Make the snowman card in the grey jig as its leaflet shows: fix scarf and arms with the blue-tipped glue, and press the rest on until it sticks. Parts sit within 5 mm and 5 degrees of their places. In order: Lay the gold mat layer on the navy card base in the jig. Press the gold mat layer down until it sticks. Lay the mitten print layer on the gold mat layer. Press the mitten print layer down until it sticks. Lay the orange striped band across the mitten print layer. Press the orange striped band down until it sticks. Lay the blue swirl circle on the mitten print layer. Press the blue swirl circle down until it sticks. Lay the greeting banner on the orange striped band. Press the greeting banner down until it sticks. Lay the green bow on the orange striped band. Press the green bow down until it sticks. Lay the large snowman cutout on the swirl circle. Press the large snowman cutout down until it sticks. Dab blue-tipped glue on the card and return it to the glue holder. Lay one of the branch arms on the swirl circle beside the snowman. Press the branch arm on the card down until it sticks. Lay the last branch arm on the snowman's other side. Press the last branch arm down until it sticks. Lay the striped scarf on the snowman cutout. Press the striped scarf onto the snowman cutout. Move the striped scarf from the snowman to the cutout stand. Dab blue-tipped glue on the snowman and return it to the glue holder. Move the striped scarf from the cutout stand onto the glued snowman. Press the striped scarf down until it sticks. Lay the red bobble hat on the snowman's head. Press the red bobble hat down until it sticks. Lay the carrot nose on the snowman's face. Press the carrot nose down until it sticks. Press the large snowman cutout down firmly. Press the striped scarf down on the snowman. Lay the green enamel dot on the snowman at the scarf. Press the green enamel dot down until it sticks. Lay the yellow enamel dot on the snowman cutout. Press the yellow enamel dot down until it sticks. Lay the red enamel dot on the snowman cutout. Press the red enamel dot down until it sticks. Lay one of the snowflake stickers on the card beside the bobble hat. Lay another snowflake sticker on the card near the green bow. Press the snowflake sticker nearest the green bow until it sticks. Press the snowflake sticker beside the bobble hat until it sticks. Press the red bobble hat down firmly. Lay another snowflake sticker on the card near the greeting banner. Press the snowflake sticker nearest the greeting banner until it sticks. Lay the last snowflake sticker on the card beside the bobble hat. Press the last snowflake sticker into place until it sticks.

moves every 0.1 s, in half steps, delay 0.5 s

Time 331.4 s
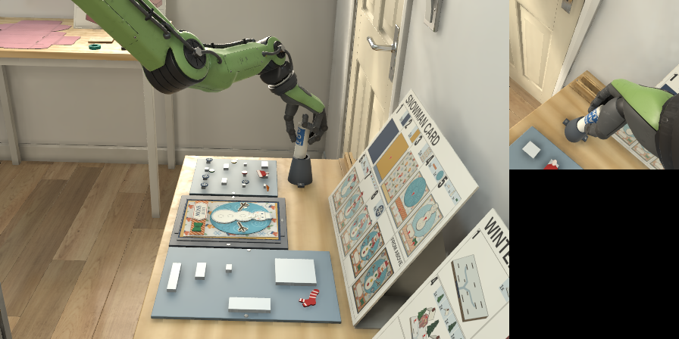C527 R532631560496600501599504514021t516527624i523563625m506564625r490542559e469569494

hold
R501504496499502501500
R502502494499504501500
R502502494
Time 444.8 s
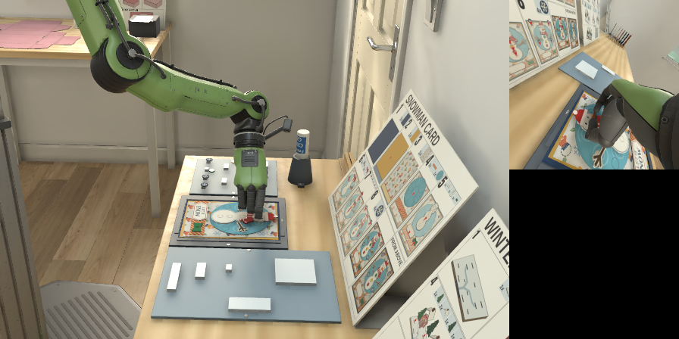C527 R507652508506600494496495400006t518532606i519562608m506544568r490542560e442575512

hold
hold
Ri500498500
Ri500499500
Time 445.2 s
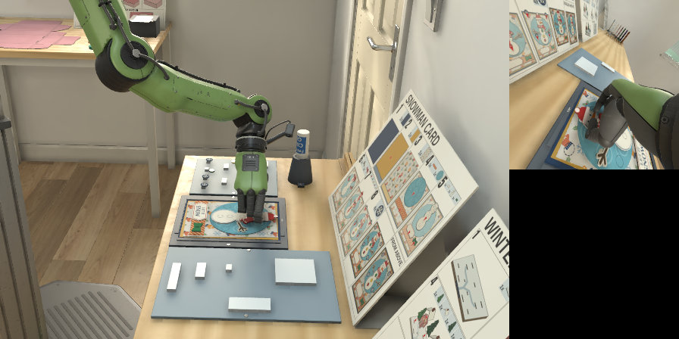C527 R507655508504600495494495400006t518532606i519562608m506544568r490542560e443575515

Rt500499500i500501500
Rt500497501i500502500
Rt500496500i500504500
Rm500500502r500499502
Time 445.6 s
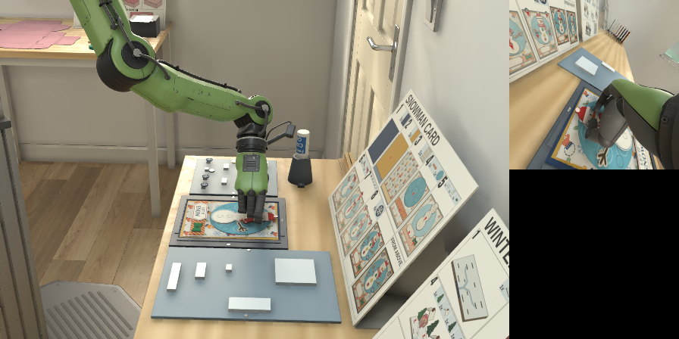C527 R507655508503600495494495400006t518532606i519562608m506544568r490542560e443575515

Ri499502500m500499504r500499503
Ri499501499m500499505r500499504
R498498500t499500500
R498492502500498498500m500500502r500500502
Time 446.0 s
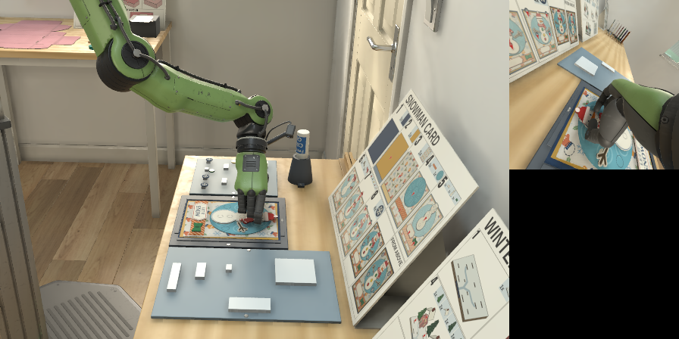C527 R507655508503600495494495400009t518530607i518563608m506544568r490542560e443575515

R500486504500496496500m500500501
R499486508501492494500m500500501r500500501
R499488512503490492500
R496490516505488493500
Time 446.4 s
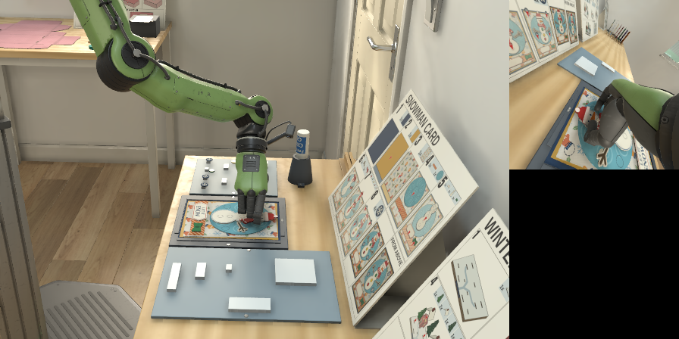C527 R507655508503600495494495400012t518528606i518566608m506543572r490540564e443575515

R496490518505488493500
R496492518507488493500
R496492518507488493500
R497496512505492495500
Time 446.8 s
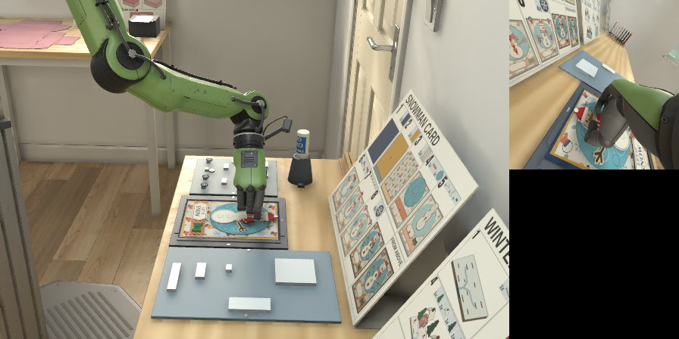C527 R506653509506600495497496400012t517528606i517566607m506543574r490540565e441575513

hold
hold
hold
R506512501502502502500
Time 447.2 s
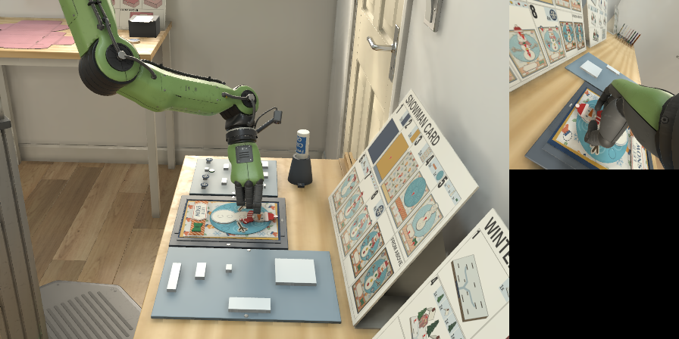C527 R506651512512599500506499400012t517528606i517566607m506543574r490540566e437575508

R510522501501504504500
R510524501
R506518501502502502500
R502514500
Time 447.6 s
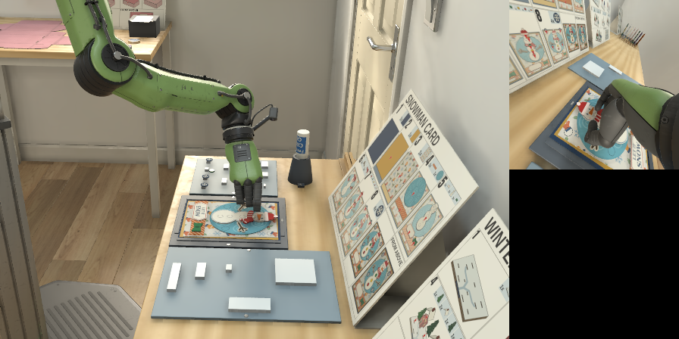C527 R506650513514599502508501400012t517528606i517566607m506543574r490540566e436575507

R500512500502502500500
hold
Ri499501502
Ri499501503
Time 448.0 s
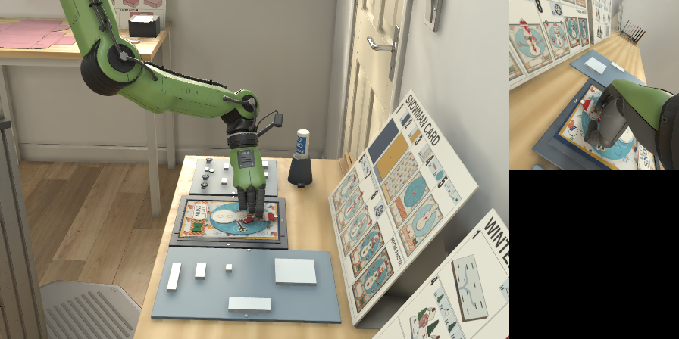C527 R507654514511599503506502400012t517528606i517566607m506543574r490540566e438576510

hold
Ri499501504
Ri499502504
hold
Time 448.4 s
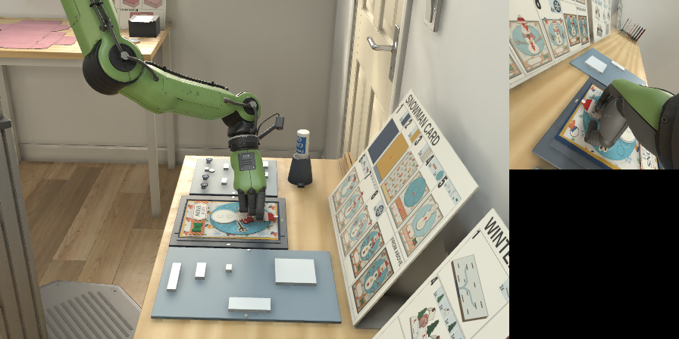C527 R507655513512599503505502400011t517528606i518565605m506543574r490540566e438576512

Ri499503504
hold
hold
R496498501500498500500
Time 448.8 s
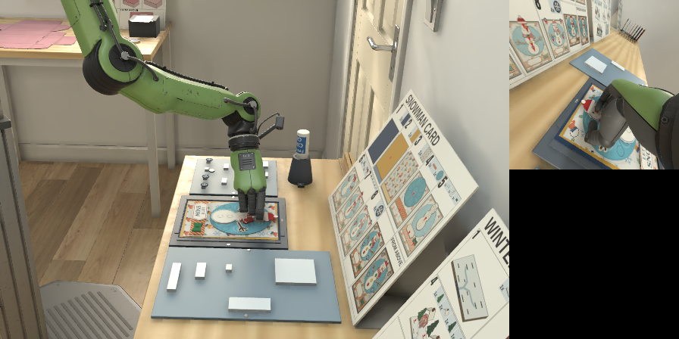C527 R507655513512599503505502400011t517528606i518565606m506543574r490540566e438576511

R492488501498496500500
R474490501500496498500i499503502
R457494503i500500499
R449500504502498498500i500499497
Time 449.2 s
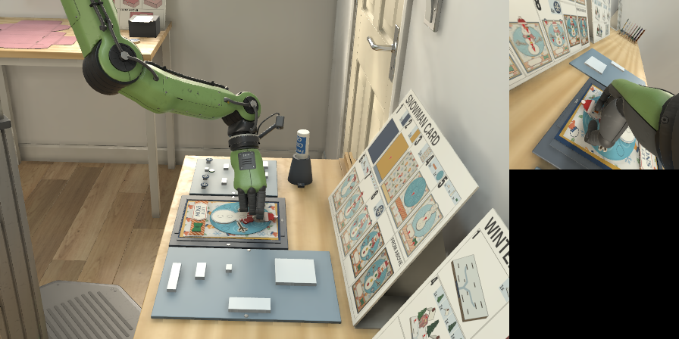C527 R508655513512599503505502400011t517528606i518565607m506543574r490540566e438576511

R457506505
R471514502504500500500i500499499
R486518502
R496518501502502502500i500499500
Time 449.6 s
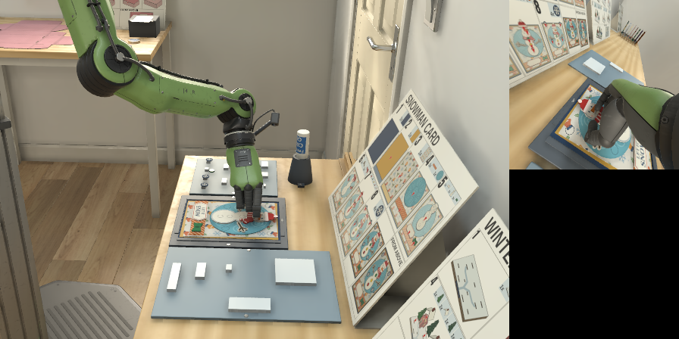C527 R504653513512599503508502400013t517528606i517568611m506543574r490540566e436575508

R498514502
hold
hold
hold
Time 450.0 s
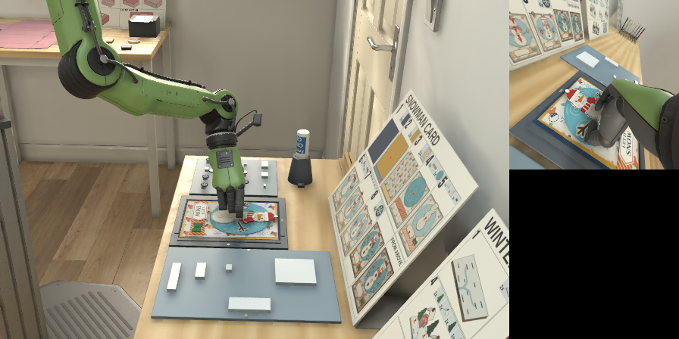C527 R497655514513599505508504400012t517528606i517567608m506543574r490540566e430575504

hold
Ri499500502
hold
Ri499501503
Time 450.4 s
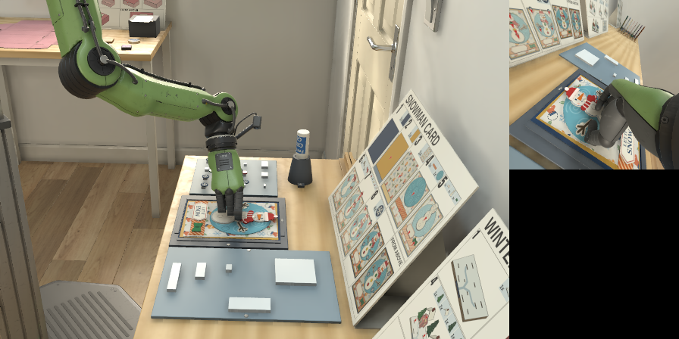C527 R496656514512599504507504400012t517528606i518566606m506543574r490540566e430576505

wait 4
R500502502i499502503
R500492500500498498500
R503488492498494500500
R506490487496490501500
R506494481493488505500i500499498
R507496477493488507500
R509498475491488509500
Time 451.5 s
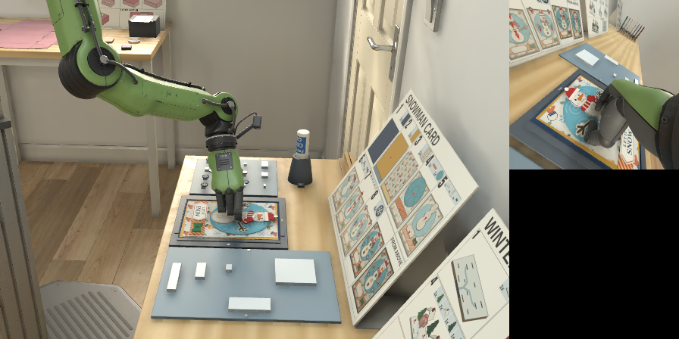C527 R496655514512599504507503400012t517528606i517566608m506543574r490540566e429576505

R509500475491488511500
R511500477493488509500
R509502479493490509500
R506504485495496505500
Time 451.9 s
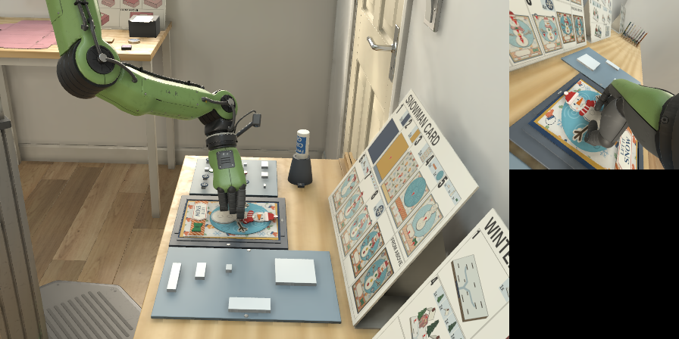C527 R497653511511599502513501401012t517528606i517567610m506543574r490540566e430574502

R503506494498504502500
R500506500500506500500
R500506500
R500504500500502500500
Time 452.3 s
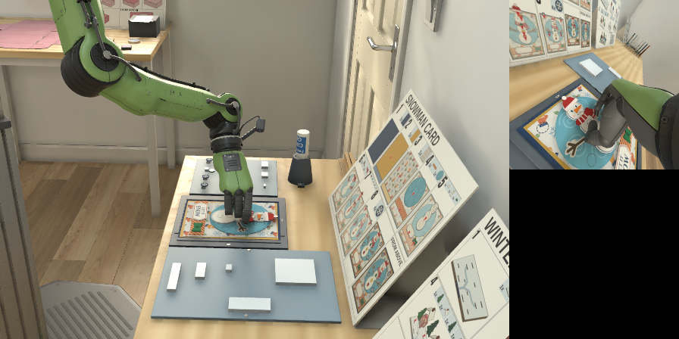C527 R499653506504600497522497402012t517528606i517566608m506543574r490540566e432573502

hold
hold
hold
Rt501505500i501495500
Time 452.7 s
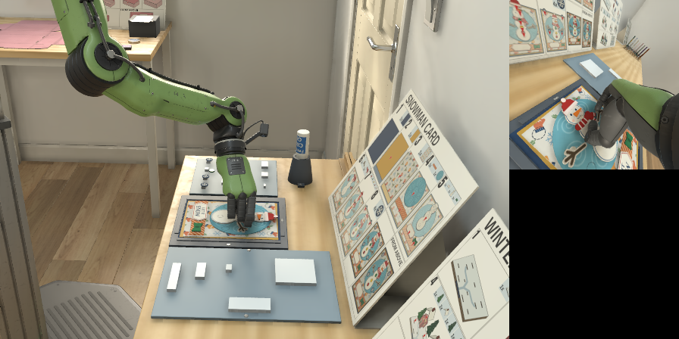C527 R499654504501600496522496402012t517528606i517566608m506543574r490540566e433573503

hold
Rt500504500i500495500
Rt500502500i500497500
Ri500500499
Rt500498500i501498499
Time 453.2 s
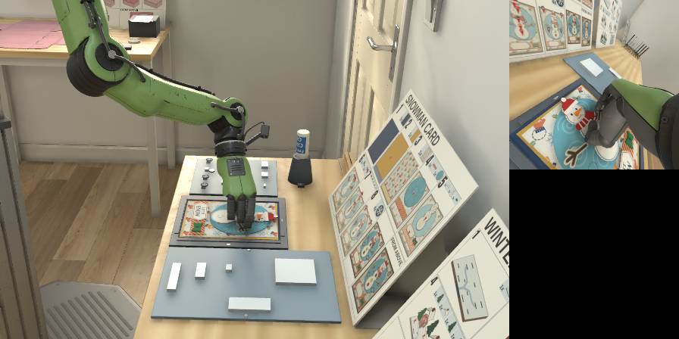C527 R500655504501600496521496402012t517528606i517566608m506543574r490540566e433574504

Rm500500499r500500499
R502500500t500499499i500497499m500500498r500500498
R504500500
R504498502
hold
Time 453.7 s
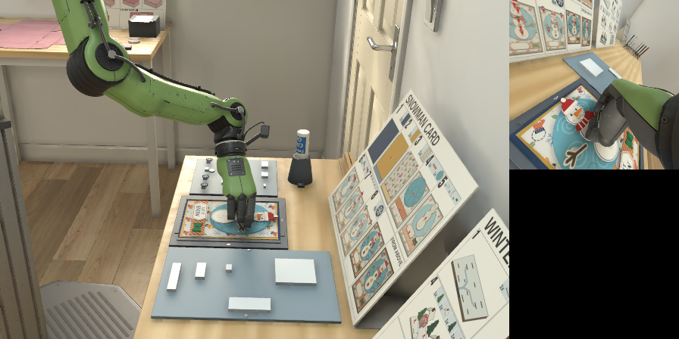C527 R500655504501600496521496402005t518532607i518562608m506543574r490540566e433574504

hold
R500500500m500500499
Ri500499499
Rt500499501i500501500m500500501r500500501
Rt500498501i500504500m500500502r500500502
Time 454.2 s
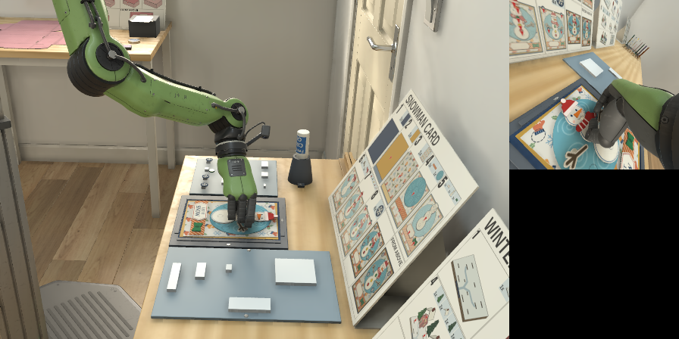C527 R500655504501600496521496402006t517531606i518561608m506543572r490540564e434574504

Rm500500502
Rt500498500m500500502
Rt500499500
R500494500
R498488502498498498500
R496482503
R493480507500498496500
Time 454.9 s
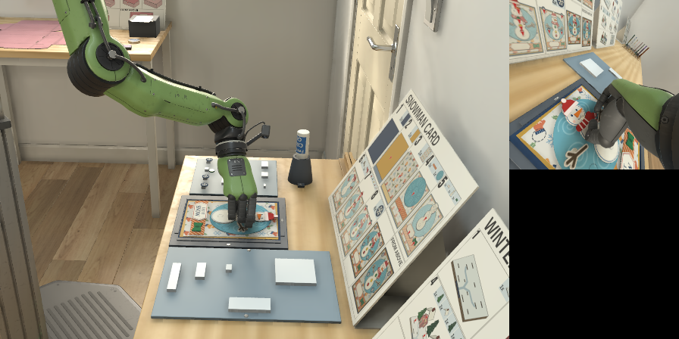C527 R500655504501600496521496402009t517529607i518564608m506543573r490540565e434574504

R495484507
hold
R500500500500500500500
R500500500
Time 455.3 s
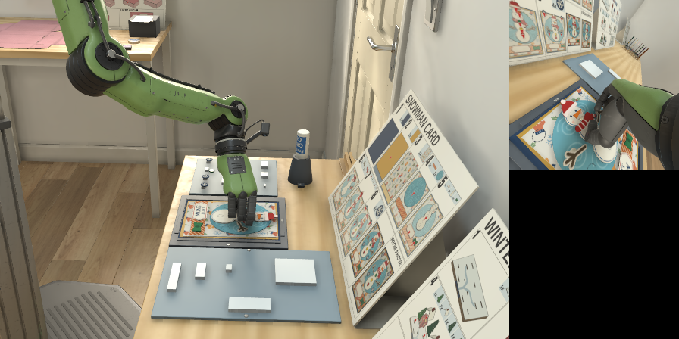C527 R500653504502600495521495402010t517528606i518565608m506543574r490540566e433573503

Rt500502500i500498500
R497498512500508500500t500503499i500497499
R493496527502518500500t500501500i500499500
R488494545502528498500t500503499i500497499
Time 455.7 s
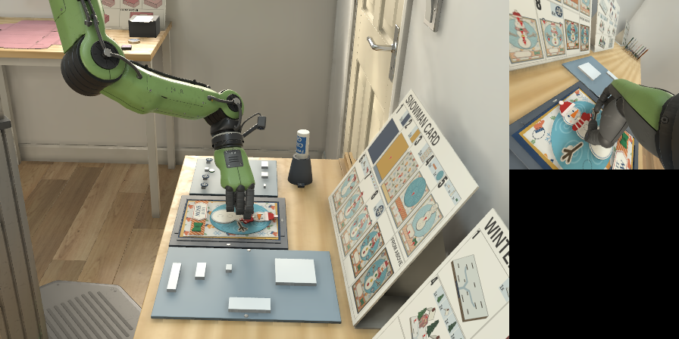C527 R499651505504600495522495403010t517528606i518565608m506543574r490540566e432572501

R487492557502534498500t501508497i501492497m500500498r500500498
R484494563502538498500t500501500i500499500m500501500r500500501
R484494565502540500500r500500501
R484496566502540502500
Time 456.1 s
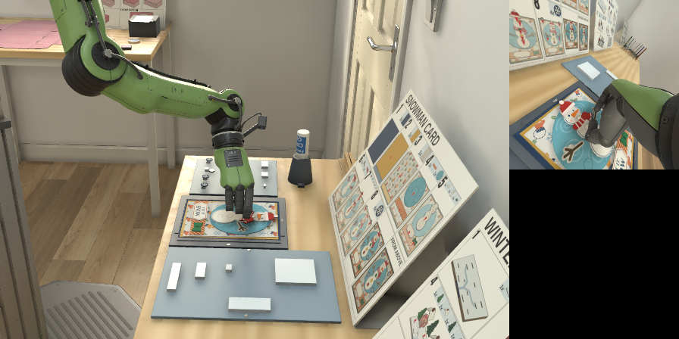C527 R499651506504600495518495402007t517530606i518563607m506543574r490540566e432573501

R483500570502540502500t500499501
R483506572500540504500
R483508574499538506500
R485508569497534506500
